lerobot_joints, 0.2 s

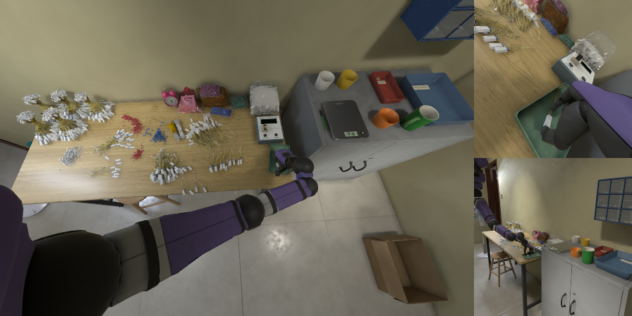R joints -17 36 44 -68 -56 -18, 442 316 21, 2 -9 -100, -18 98 -9, 17, tips 15 23 122, 15 73 123, 6 36 87, -9 32 78, -18 32 70. Torso joints 306. Base. Camera 205 56 813, 3 36 -93, 100 -8 0
{"j1.pos": -17.4, "j2.pos": 36.1, "j3.pos": 44.0, "j4.pos": -67.7, "j5.pos": -55.6, "j6.pos": -18.4, "grip.pos": 18, "thumb_x.pos": 15.0, "thumb_y.pos": 22.6, "thumb_z.pos": 121.7, "index_x.pos": 14.9, "index_y.pos": 72.6, "index_z.pos": 123.0, "middle_x.pos": 6.4, "middle_y.pos": 36.0, "middle_z.pos": 87.1, "ring_x.pos": -9.0, "ring_y.pos": 31.6, "ring_z.pos": 78.5, "little_x.pos": -18.3, "little_y.pos": 32.5, "little_z.pos": 70.4, "t1.pos": 305.5, "forward.pos": 0.0, "left.pos": 0.0, "turn_left.pos": 0.0}

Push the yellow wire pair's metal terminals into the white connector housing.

{"j1.pos": -17.6, "j2.pos": 35.8, "j3.pos": 44.0, "j4.pos": -67.1, "j5.pos": -56.1, "j6.pos": -18.8, "grip.pos": 0, "thumb_x.pos": 16.0, "thumb_y.pos": 40.6, "thumb_z.pos": 116.8, "index_x.pos": 16.9, "index_y.pos": 55.6, "index_z.pos": 120.0, "middle_x.pos": 6.3, "middle_y.pos": 34.0, "middle_z.pos": 83.0, "ring_x.pos": -9.0, "ring_y.pos": 30.6, "ring_z.pos": 74.5, "little_x.pos": -17.3, "little_y.pos": 31.5, "little_z.pos": 66.4, "t1.pos": 305.2, "forward.pos": 0.0, "left.pos": 0.0, "turn_left.pos": 0.0}
